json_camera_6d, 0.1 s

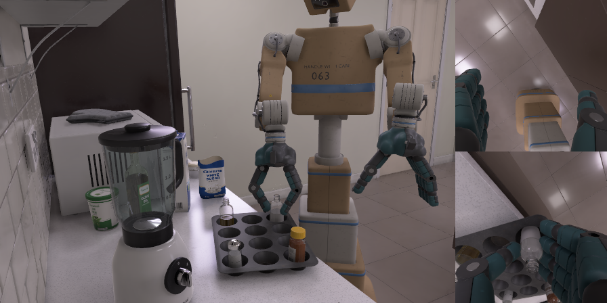R 142 152 1072, 2 100 2, 97 -2 -23, 29, tips 0 -30 179, 43 25 183, 14 25 183, -14 25 183, -43 25 183. L 475 110 1056, -7 98 16, -98 -10 18, 156, tips 0 97 180, 43 -93 183, 14 -93 183, -14 -93 183, -43 -93 183. Camera 1409, -4 -97 -26
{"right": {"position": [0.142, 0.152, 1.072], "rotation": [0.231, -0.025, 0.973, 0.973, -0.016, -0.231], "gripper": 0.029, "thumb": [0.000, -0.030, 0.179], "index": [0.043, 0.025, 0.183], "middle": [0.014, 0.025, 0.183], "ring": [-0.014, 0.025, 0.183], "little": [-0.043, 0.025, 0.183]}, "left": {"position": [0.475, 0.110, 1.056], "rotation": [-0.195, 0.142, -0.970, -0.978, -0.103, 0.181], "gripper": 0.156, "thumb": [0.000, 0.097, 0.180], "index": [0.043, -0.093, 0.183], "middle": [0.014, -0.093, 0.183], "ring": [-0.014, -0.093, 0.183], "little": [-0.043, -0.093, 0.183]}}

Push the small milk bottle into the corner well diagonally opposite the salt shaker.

{"right": {"position": [0.143, 0.164, 1.080], "rotation": [0.232, -0.037, 0.972, 0.972, -0.015, -0.233], "gripper": 0.014, "thumb": [0.000, -0.005, 0.169], "index": [0.043, 0.014, 0.179], "middle": [0.014, 0.012, 0.179], "ring": [-0.014, 0.012, 0.178], "little": [-0.043, 0.013, 0.179]}, "left": {"position": [0.475, 0.110, 1.056], "rotation": [-0.195, 0.143, -0.970, -0.978, -0.102, 0.181], "gripper": 0.156, "thumb": [0.000, 0.097, 0.180], "index": [0.043, -0.093, 0.183], "middle": [0.014, -0.093, 0.183], "ring": [-0.014, -0.093, 0.183], "little": [-0.043, -0.093, 0.183]}}
